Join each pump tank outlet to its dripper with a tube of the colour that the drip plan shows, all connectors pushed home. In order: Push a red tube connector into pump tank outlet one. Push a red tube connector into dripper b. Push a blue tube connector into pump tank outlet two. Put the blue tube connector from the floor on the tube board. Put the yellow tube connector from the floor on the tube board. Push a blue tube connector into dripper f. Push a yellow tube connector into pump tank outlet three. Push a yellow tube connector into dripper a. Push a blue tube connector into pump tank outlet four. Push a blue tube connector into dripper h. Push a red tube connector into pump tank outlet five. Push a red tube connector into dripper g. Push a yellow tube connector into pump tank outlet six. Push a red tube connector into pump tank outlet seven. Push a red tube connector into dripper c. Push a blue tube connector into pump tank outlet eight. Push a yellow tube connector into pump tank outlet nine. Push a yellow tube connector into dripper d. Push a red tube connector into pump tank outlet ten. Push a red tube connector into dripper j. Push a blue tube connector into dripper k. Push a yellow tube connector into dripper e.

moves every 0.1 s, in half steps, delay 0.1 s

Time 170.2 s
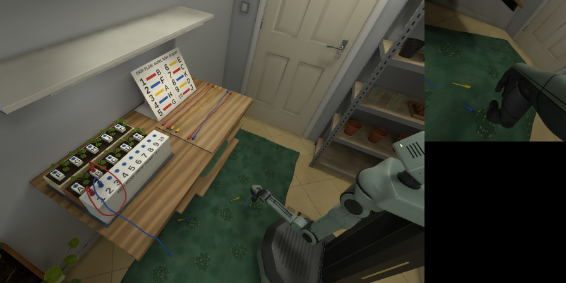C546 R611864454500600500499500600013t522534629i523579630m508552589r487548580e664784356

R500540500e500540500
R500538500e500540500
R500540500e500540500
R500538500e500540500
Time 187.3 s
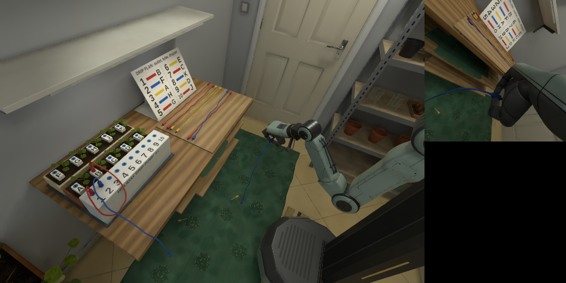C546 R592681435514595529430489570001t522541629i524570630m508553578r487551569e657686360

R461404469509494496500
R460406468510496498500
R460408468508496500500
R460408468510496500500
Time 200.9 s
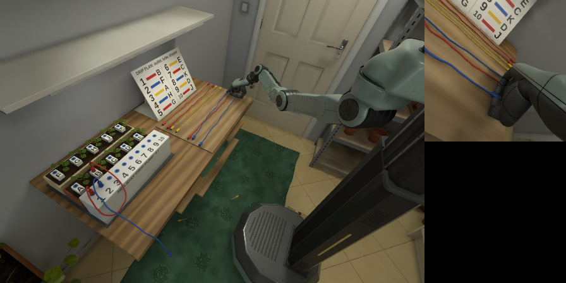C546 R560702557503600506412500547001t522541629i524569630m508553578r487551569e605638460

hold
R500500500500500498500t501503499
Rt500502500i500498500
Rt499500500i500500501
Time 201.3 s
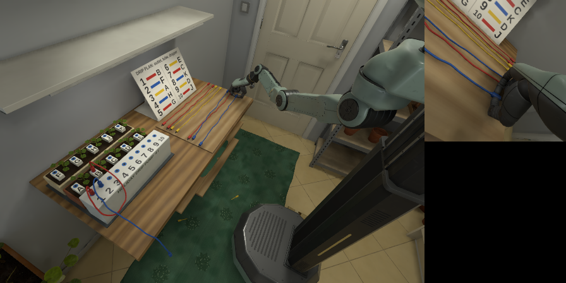C546 R560702557504600506412500547001t523541629i524570630m508553578r487551569e605638461

Rt500499500i500501500
hold
Rt501499499i500501499
Rt500498500i500502500
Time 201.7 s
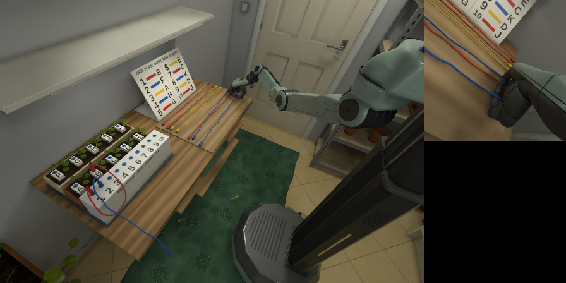C546 R560702558504600506412500547004t522539629i524571630m508553578r487551569e605638460

Rt500498500i500502500
Rt499500500
Rt500497500i499504500
Rt500495500i499507500m500499505r500499504
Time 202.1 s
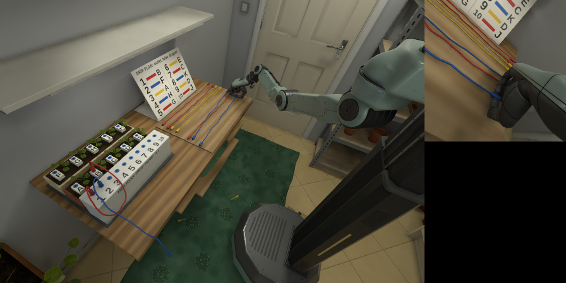C546 R560702557504600506412500547007t522538629i524573630m508553578r487551569e605638460

Rt500496500m500500507r500499506
Ri499504501m500500507r500499506
Ri499502501m500500506r500499506
Rm500499505r500499504
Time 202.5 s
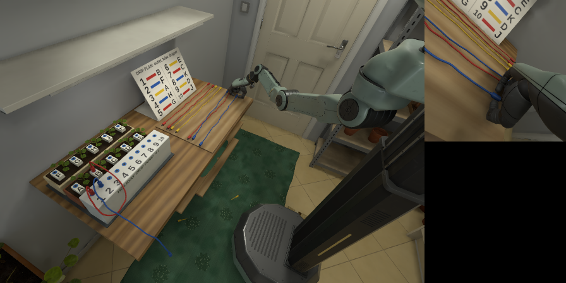C546 R560702557504600506412500547013t522534629i523579630m508553586r487549577e605638460

R498484500m500500502r500499503
R498456500m500500501
R500434498m500500501
R499428494i500499500
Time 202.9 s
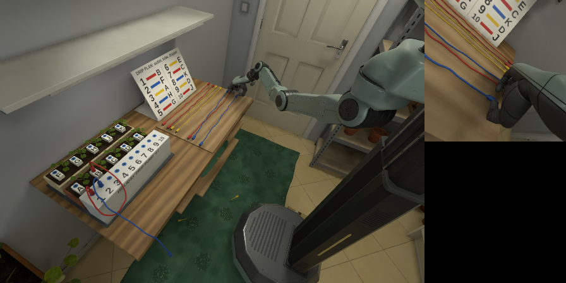C546 R560694557504600506412500547013t522534629i523580631m508552589r487548580e605639460

R498432482
R497438466
R494442452
R492440442
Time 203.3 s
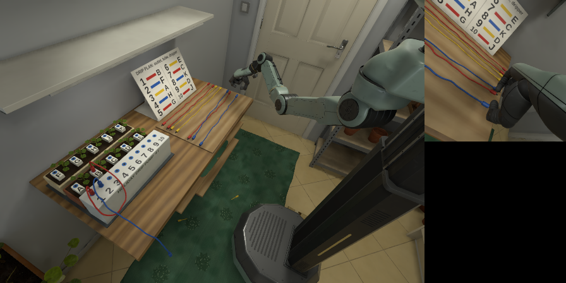C546 R559679551503600507412500547013t522534629i523579631m508552589r487548580e605644456

R490440435
R494460450
R497486478
R500500498
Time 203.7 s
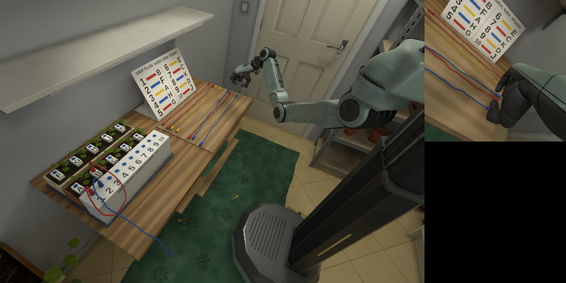C546 R558670541504600507412500547013t522534629i523579631m508552589r487548580e604650452

hold
hold
B495500500
B483500500
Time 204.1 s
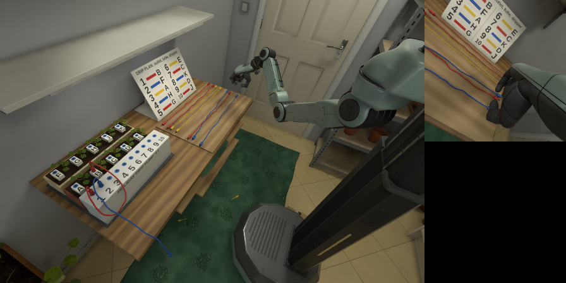C546 R558671541504600506412501547013t522534629i523579631m508552589r487548580e604649452

B469500500
B458500500
B453500500
B455500500
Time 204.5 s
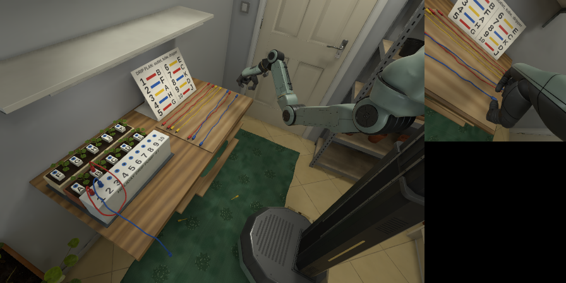C546 R574670533504600506412500547013t522534629i523579631m508552589r487548580e619649444

B462500500
B473500500
B487500500
hold
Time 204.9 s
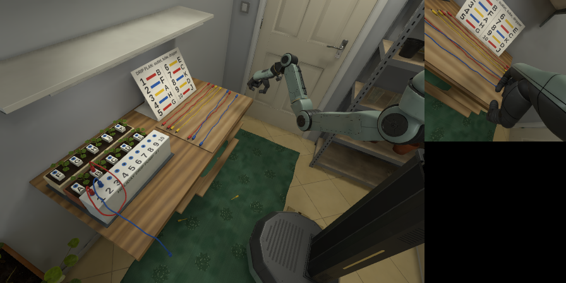C546 R585670527503600506412500547013t522534629i523579631m508552589r487548580e630649438

hold
R496502501
hold
hold
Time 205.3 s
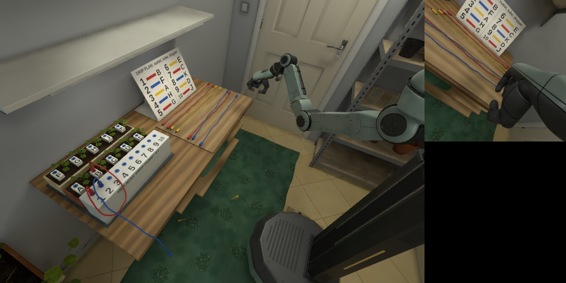C546 R584671527504600506412500547013t522534629i523579631m508552589r487548580e630649438

hold
hold
hold
hold
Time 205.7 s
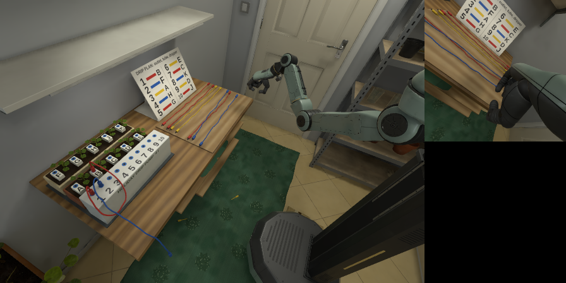C546 R584671527504600506412500547013t522534629i523579631m508552589r487548580e630649438

R511504467500508500500
R521510434498518502500
R525514417498522502500
R528514410498524500500
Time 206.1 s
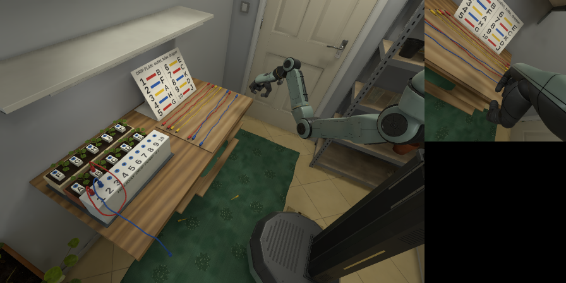C546 R588672516503600506417499556013t522534629i523579631m508552589r487548580e632660428

R531522405496524501500
R531530404496526501500
R529540404496526501500
R524558413496526501500
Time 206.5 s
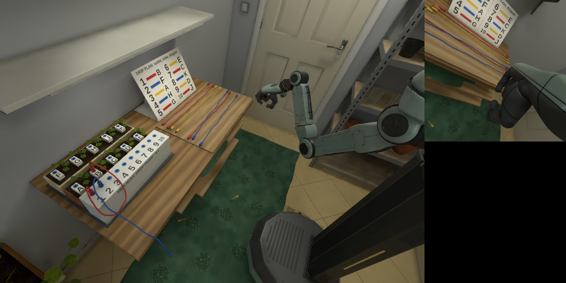C546 R594678495502600504430499571013t522534629i523579631m508552589r487548580e636674409

R519576426496524501500
R513590444496520501500
R506600462496516501500
R501606477498512500500
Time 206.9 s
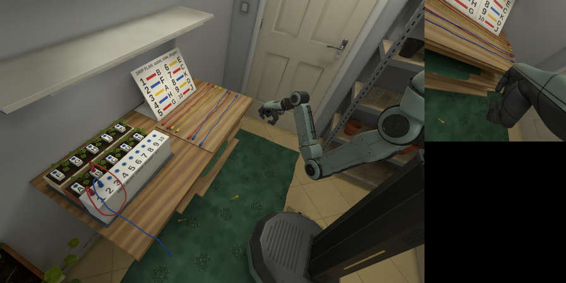C546 R597698482502600501442500582013t522534629i523579631m508552589r487548580e640683388

R497606486500510500500
R496606491500510502500
R496608491500510502500
R496608493500508500500
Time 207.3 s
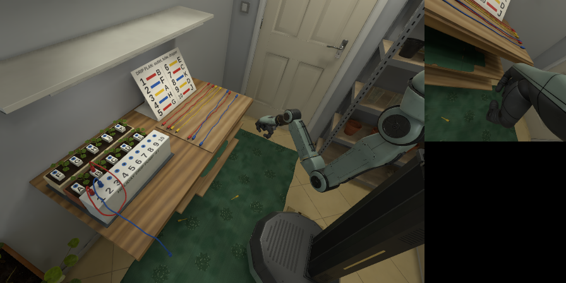C546 R596721479501600501449500586013t522534629i523579631m508552589r487548580e644686377

R496608493500508500500
R494606491500510502500
R494606493502510502500
R496606493502508502500
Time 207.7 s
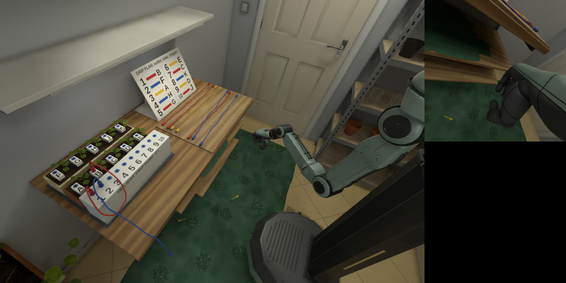C546 R595745478501600500455500589013t522534629i523579631m508552589r487548580e645686373

R496608491500508502500
R496608493500510500500
R497594495500508500500
R497552497502504502500
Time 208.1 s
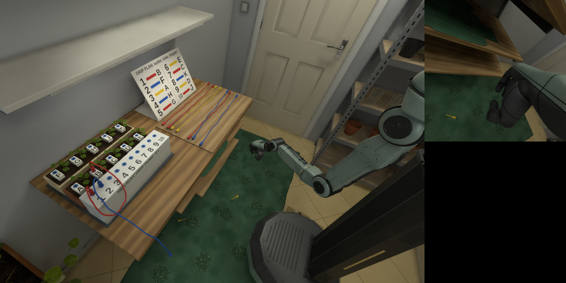C546 R595769476501600499461501592013t522534629i523579631m508552589r487548580e643686375

R498512500502502502500
hold
hold
hold
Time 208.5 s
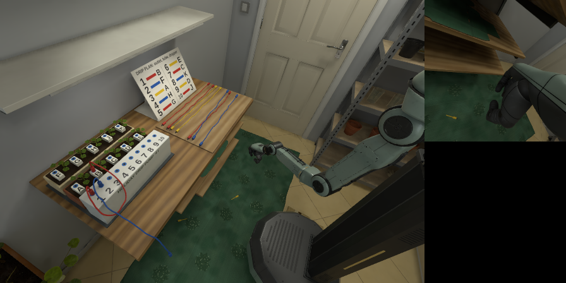C546 R595770476500600500462500592013t522534629i523579631m508552589r487548580e643686375

R500506500e500506500
R500516500e500518500
R500526500e500528500
R500536500e500536500
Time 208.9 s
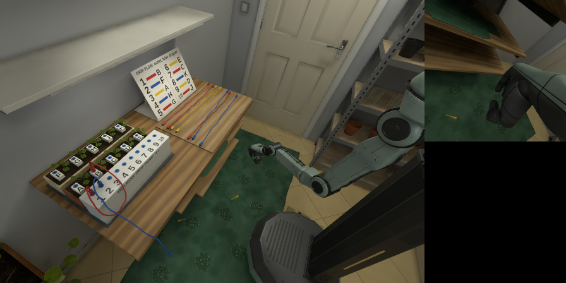C546 R595774476500600500462500592013t522534629i523579631m508552589r487548580e643689375

R500544500e498540502
R500552500e499540504
R500546500e498540502
R500540500e500540500
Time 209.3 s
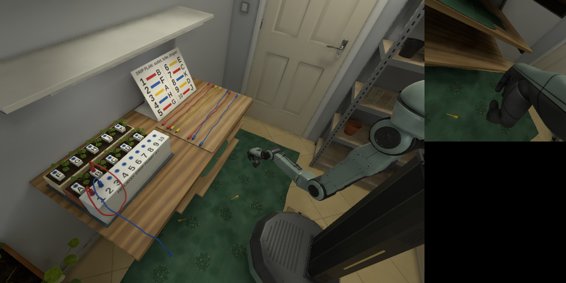C546 R595784476500600500462500592013t522534629i523579631m508552589r487548580e643698375

R500538500e500540500
R500540500e500540500
R500540500e500540500
R500538500e500540500
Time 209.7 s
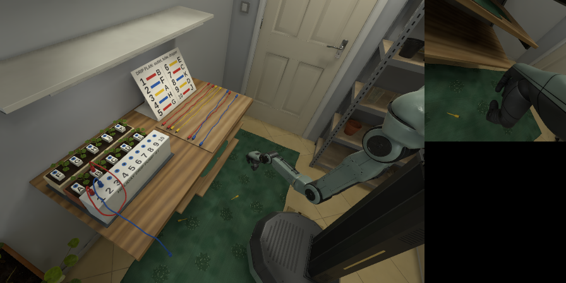C546 R595793476500600500462500592013t522534629i523579631m508552589r487548580e643707376

R500540500e500540500
R500538500e500540500
R500538500e500540500
R500538500e500540498
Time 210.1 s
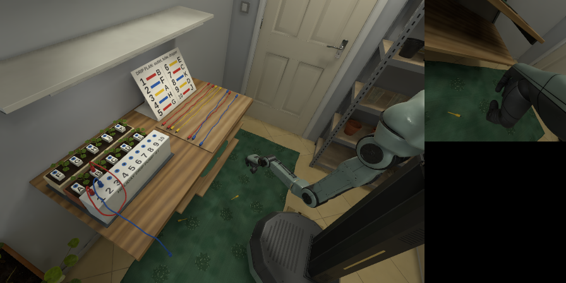C546 R594802476500600500462500592013t522534629i523579631m508552589r487548580e643716376

R500538498e500540498
R500538500e500540500
R500540500e500540500
R500538500e500540500
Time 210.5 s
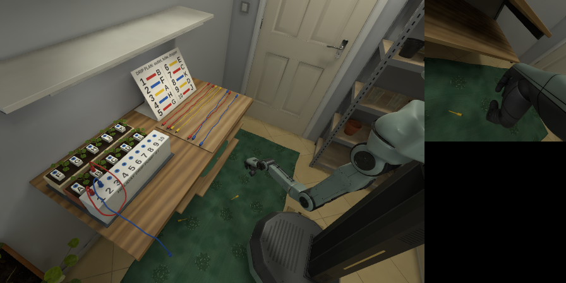C546 R594811476500600500462500592013t522534629i523579631m508552589r487548580e643725375

R500540500e500540500
R500540500e500540500
R500540500e500540500
R500536500e502540498
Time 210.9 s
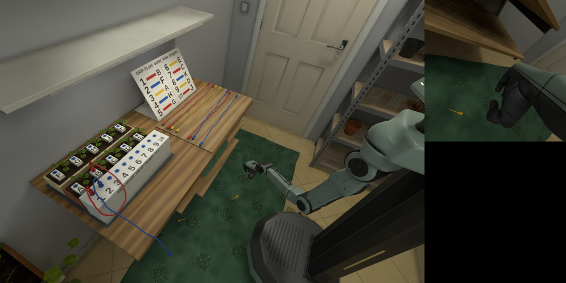C546 R594820476500600500462500592013t522534629i523579631m508552589r487548580e643734375

R500526500e501540496
R500516500e501528496
hold
hold
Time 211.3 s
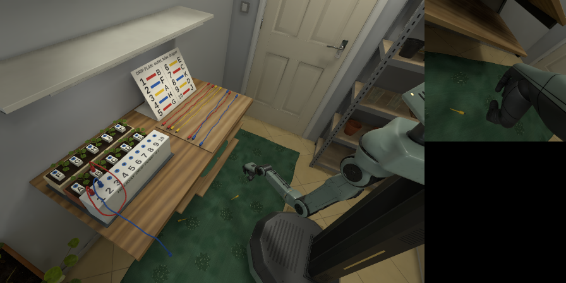C546 R595824476500600500462500592013t522534629i523579631m508552589r487548580e643740375

hold
hold
R500502500
R500506500e500506500
R500516500e500516500
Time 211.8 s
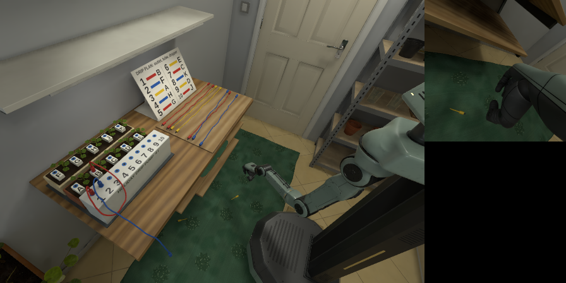C546 R594825476500600500462500592013t522534629i523579631m508552589r487548580e643740375

R500526500e500526500
R500534500e500536500
R500542500e500540500
R500550500e498540502
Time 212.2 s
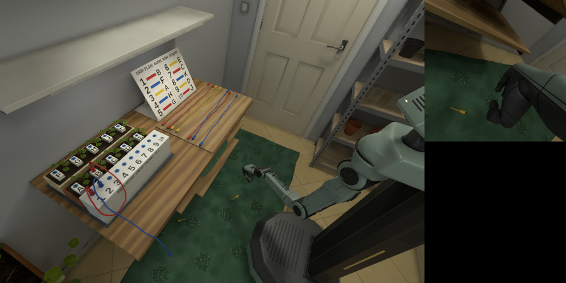C546 R594832476500600500462500592013t522534629i523579631m508552589r487548580e643747375

R500550500e498540502
R500546500e500540500
R500542500e500540500
R500538500e500540498
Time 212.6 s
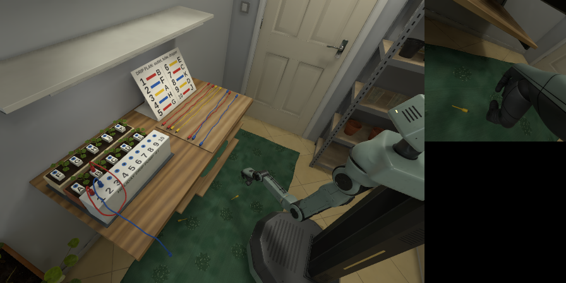C546 R594843476500600500462500592013t522534629i523579631m508552589r487548580e643756376

R500538500e500540498
R500540498e500540500
R500540498e500540500
R500540500e500540500
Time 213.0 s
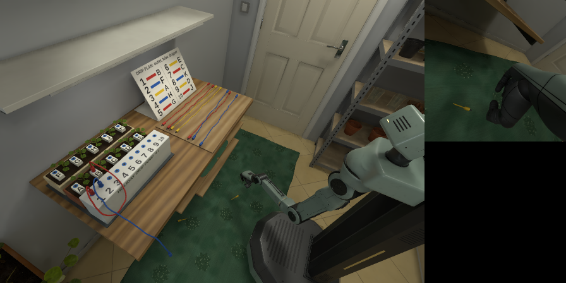C546 R594852476500600500462500592013t522534629i523579631m508552589r487548580e643765375

R500538500e500540500
R500538500e500540500
R500540500e500540500
R500540500e500540500
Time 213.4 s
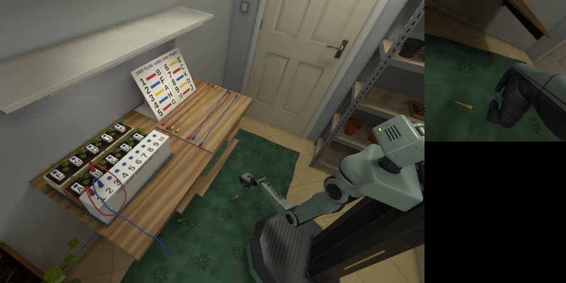C546 R594861476500600500462500592013t522534629i523579631m508552589r487548580e643774375

R500538500e500540500
R500538500e500540500
R500540500e500540500
R500540500e500540500
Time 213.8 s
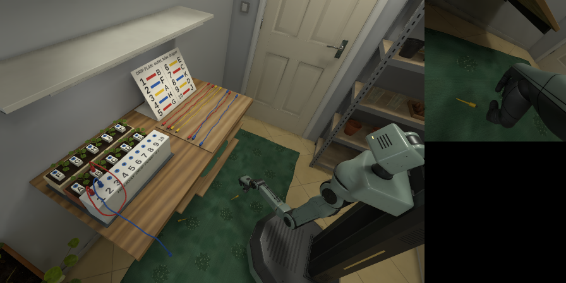C546 R594869476500600500462500592013t522534629i523579631m508552589r487548580e643783375

R500538500e500540500
R500536500e502540498
R500528500e501540496
R500518500e501530496
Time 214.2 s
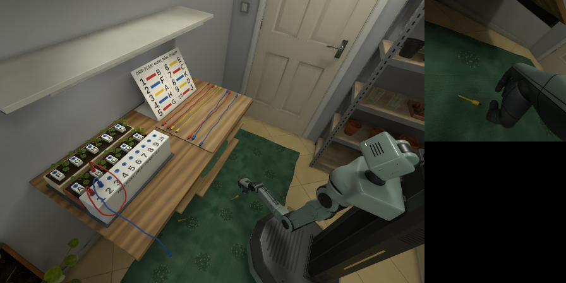C546 R594877476500600500462500592013t522534629i523579631m508552589r487548580e643792375

hold
hold
hold
hold
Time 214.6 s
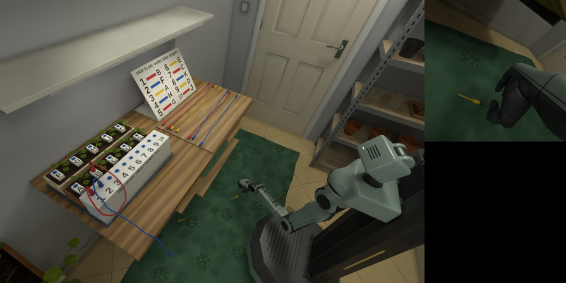C546 R594878476500600500462500592013t522534629i523579631m508552589r487548580e643794375

R501524504500494500500
R502546510500488500500
R502554510500486500500
R502552510500486500500
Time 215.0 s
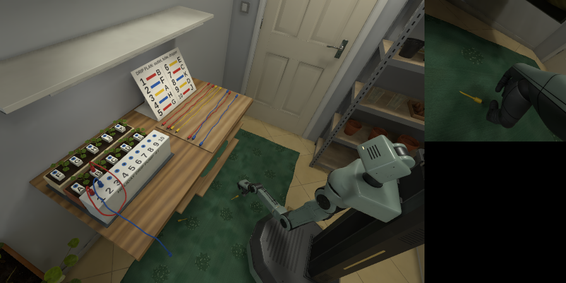C546 R595886477500600500455500589013t522534629i523579631m508552589r487548580e642793380

R504552509500486500500
R504548509500486500500
R501528506
R500508502
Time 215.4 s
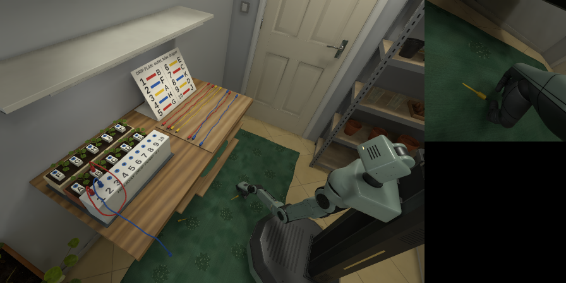C546 R595895479500600499447501585013t522534629i523579631m508552589r487548580e639791389

hold
R500500500
R498502498
R486516493
R474528485502502500500
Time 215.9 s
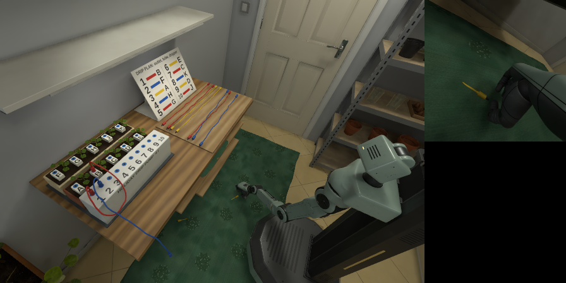C546 R595896479500600500447500585013t522534629i523579631m508552589r487548580e639790390

R474532485502504500500
R481530488
R489526494
R498520498
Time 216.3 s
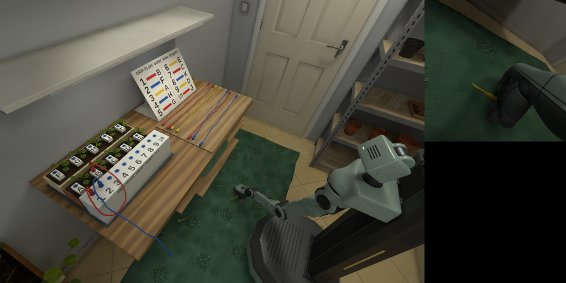C546 R590903476500600500449500586013t522534629i523579631m508552589r487548580e635788395

R500510500
hold
R502504498i500502501
hold
Rt501501500i500500501
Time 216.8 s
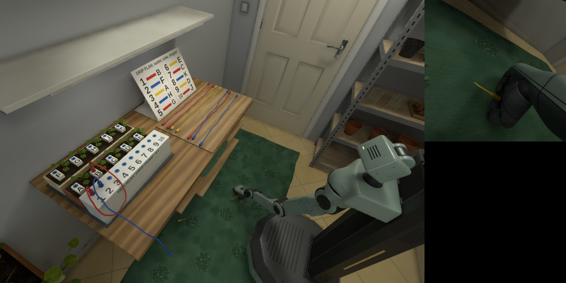C546 R590905476500600501449499586012t522534628i524578630m508552589r487548580e634787396

Rt500505500i500496501
hold
Ri500496501
Rt500502500i500495500
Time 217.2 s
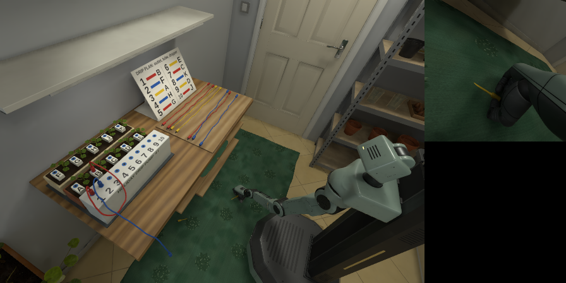C546 R589905477500600501449499586007t522538629i524575630m508552589r487548580e634787396

hold
Rt500502500i500495500
Rt500502500i500496501
Rt500503500i500496501
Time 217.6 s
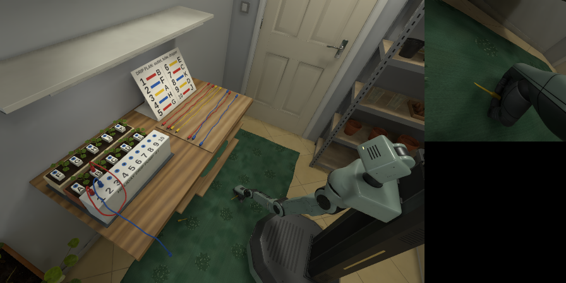C546 R589905477500600501449499586002t522540629i524571630m508552589r487548580e634787396

R503506495498500500500t500499500i500500501
R503506495t500501499i500498499m500500499r500500499
Rt501502498i501497498m500500496r500500496
hold
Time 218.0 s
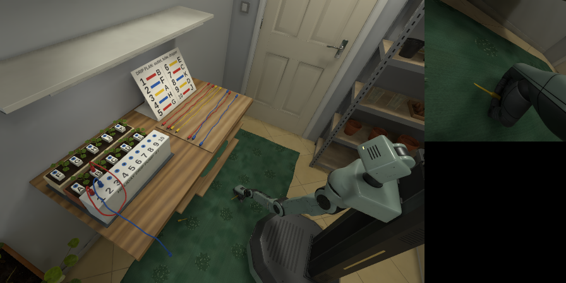C546 R590905476499600500449499586002t522540628i524570630m508552588r487549578e634787397

Rt500503499m500500496r500500496
Ri500497500m500500496r500500497
Rm500500496r500500497
Rm500500496r500500497
